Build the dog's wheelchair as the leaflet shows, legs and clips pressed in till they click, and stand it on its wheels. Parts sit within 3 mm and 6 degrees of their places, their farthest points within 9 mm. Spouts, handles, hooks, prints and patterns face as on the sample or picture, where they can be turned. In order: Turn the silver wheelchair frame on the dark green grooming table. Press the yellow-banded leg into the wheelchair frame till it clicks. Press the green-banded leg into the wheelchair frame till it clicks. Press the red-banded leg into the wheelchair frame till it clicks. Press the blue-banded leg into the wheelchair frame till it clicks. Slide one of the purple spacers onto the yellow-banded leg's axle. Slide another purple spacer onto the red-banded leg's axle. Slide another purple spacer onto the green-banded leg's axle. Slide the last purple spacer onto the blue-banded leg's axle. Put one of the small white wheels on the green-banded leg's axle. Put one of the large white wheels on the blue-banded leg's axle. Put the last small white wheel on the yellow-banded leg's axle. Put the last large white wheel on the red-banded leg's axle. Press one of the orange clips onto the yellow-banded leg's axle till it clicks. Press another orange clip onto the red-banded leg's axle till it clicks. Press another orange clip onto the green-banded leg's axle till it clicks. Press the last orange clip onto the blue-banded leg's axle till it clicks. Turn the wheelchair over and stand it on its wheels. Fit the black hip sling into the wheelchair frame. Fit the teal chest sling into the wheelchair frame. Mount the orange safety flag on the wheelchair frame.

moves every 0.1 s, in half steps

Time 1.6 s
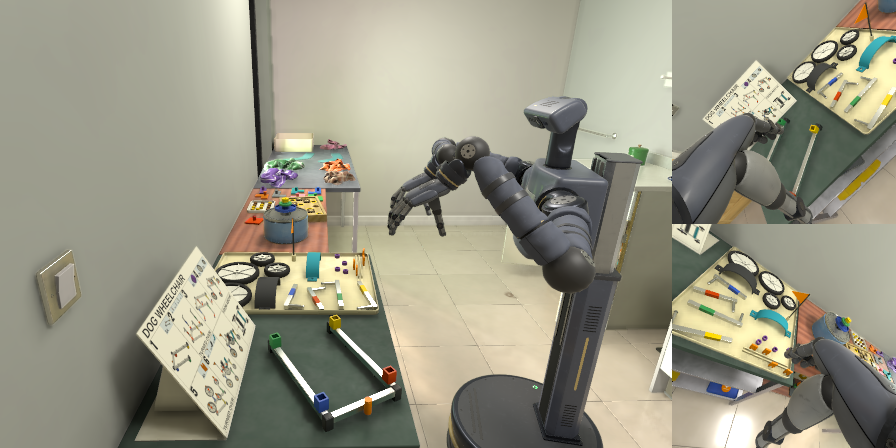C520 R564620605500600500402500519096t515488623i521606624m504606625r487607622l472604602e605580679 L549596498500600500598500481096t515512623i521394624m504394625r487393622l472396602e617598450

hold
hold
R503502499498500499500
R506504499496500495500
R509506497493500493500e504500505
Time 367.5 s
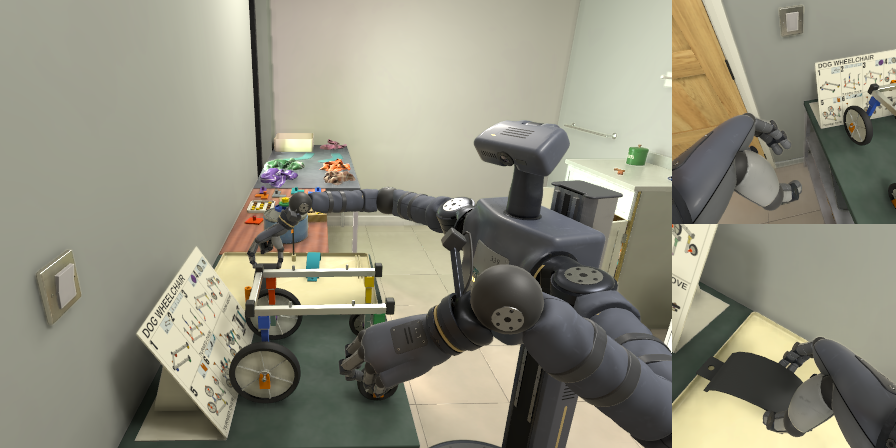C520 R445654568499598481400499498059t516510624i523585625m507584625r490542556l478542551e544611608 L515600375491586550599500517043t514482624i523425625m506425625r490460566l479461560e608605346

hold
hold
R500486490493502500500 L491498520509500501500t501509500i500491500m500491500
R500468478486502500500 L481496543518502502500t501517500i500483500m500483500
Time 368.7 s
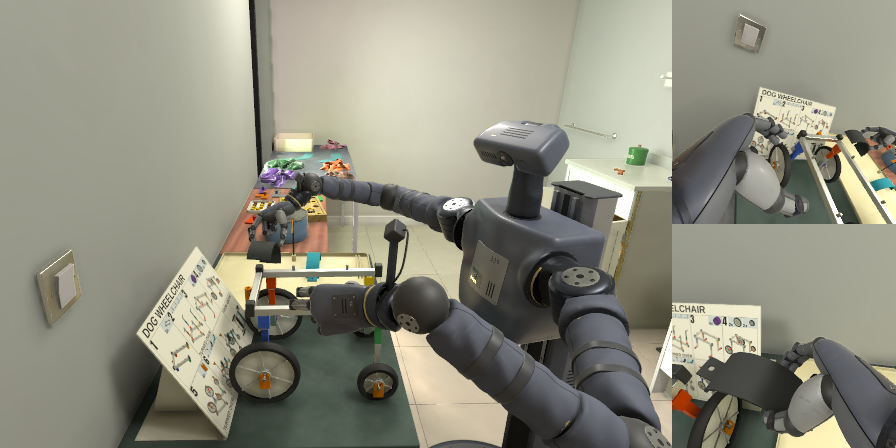C520 R451622541493575434400498508059t515510624i523585625m507585625r490542556l478542551e546609610 L496594416493545589599497510081t515501624i524405625m506405625r490460566l479461560e590613350

R527440439464504502500 L462492588537502503500e451530522
R530440435464504502500 L461494589537504503500
R528440434464504502500 L459494588537502503500
R526440433464506502500e499492502 L460494587537502503500
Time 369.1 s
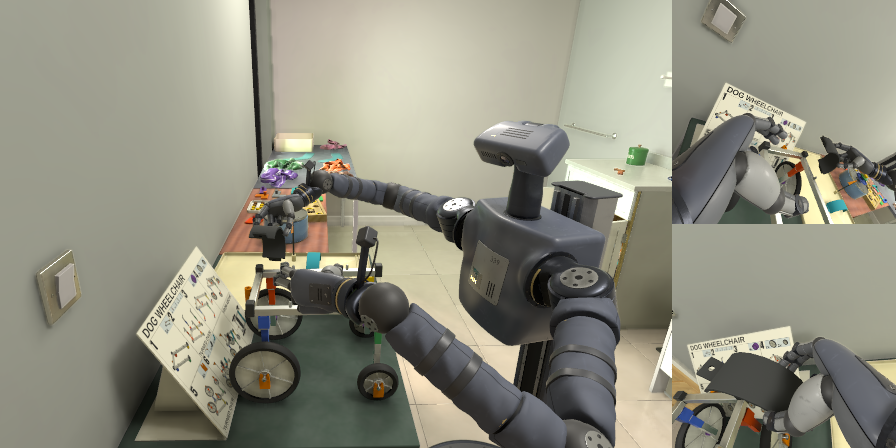C520 R457608526489554417401499512059t515510624i523585625m507585625r490542556l478542551e547608610 L487592437494518598600497506081t515501624i524405625m506405625r490460566l479461560e578621356

R523444434464504502500 L462494588535502505500
R524446436463502504500 L461494589535502505500
R523456438463500504500 L460492591537504503500
R523464441464498502500 L460494587535504502500e444534564
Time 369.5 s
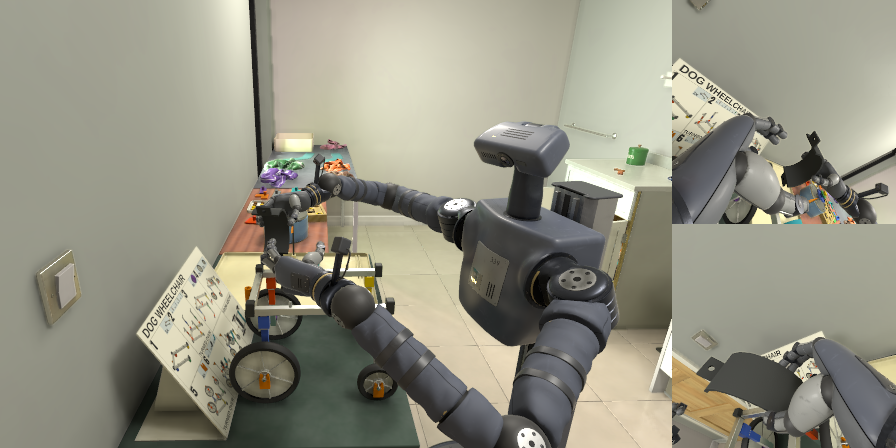C520 R462596511487529405401500514059t515510624i523585625m507585625r490542556l478542551e546608609 L478589457498491600600499502081t515501624i524405625m506405625r490460566l479461560e564630368

R523474445464496502500 L468496572528502502500
R525482449463494504500 L478496553521500502500
R527490453465492505500 L489498527512500501500
R528496456466490504500
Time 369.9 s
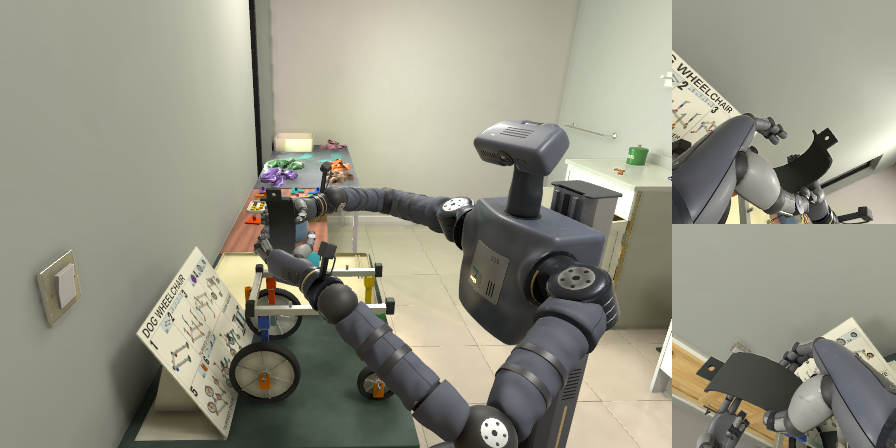C520 R468591500492503400400500508059t515510624i523585625m507585625r490542556l478542551e543612608 L474588467499478597600500501081t515501624i524405625m506405625r490460566l479461560e557635378

R529502457467488502500 L499500497
R528504463470490501500i500489500m499487498r500501500 L500500500
R520504475477494501500 L500498510
R512502486484496501500 L500494524
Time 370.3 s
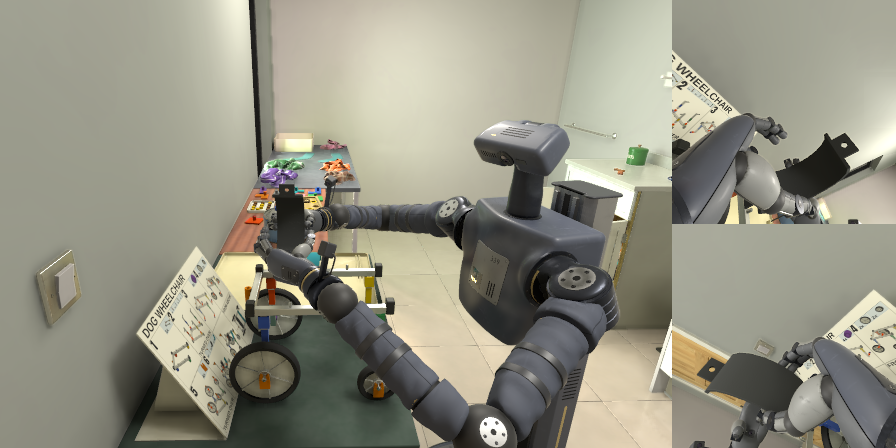C520 R473591493498483401400500502059t515510624i524585626m506584625r490543556l478542551e541625603 L474588468498478598600500501081t515501624i524405625m506405625r490460566l479461560e557635378

R507500493492498502500 L501490542
L501486556
R500500500 L499484562
L499486562
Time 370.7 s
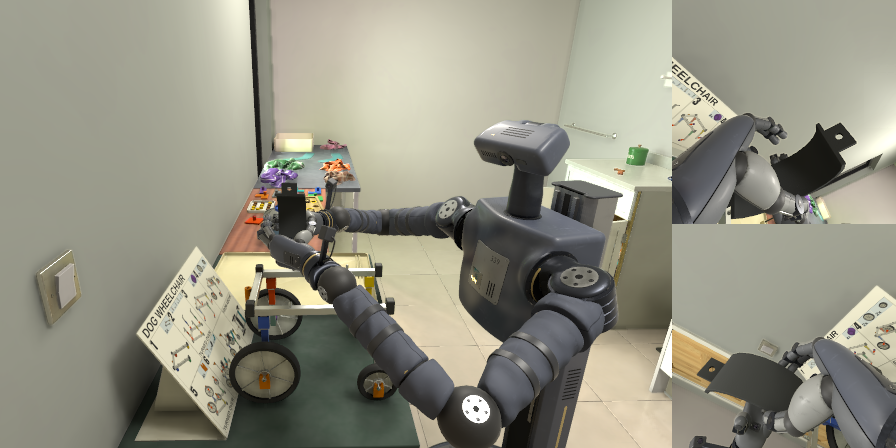C520 R474591493499481402400499501059t515510624i524584626m506584625r490543556l478542551e540629601 L474585480499478598600500501081t515501624i524405625m506405625r490460566l479461560e551629381

L498490545
L499494526501498498500
L500496510
L501498503
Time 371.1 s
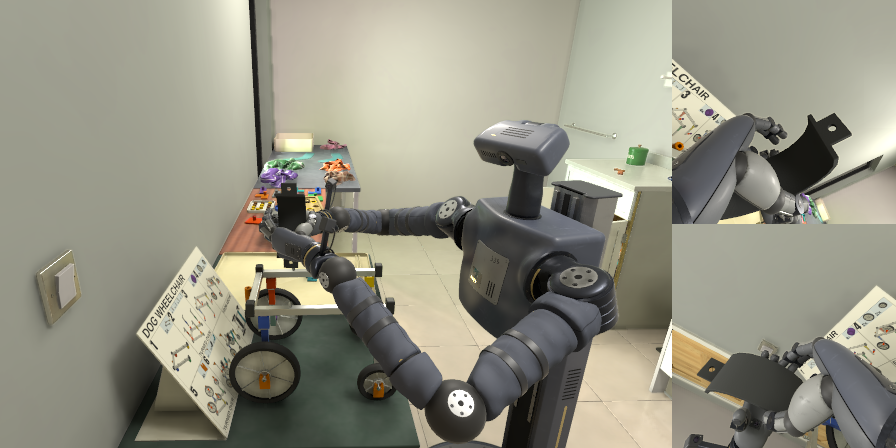C520 R474591493499481402400499501059t515510624i524584626m506584625r490543556l478542551e540629601 L473583486498477597600499502081t515501624i524405625m506405625r490460566l479461560e548631388

hold
hold
L502500508502500501500
L503498514
L503498517504502501500
